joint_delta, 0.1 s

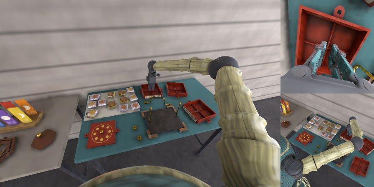R joints 100 33 60 73 106 70 -55, 911 -258 56, 0 0 -100, -100 2 0, 17. Torso joints 618. Base. Head -10 41. Camera 133 -15 694, 74 -13 -66, -17 -98 0

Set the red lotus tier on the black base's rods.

R486497497495495486501500 B500500500 E501500
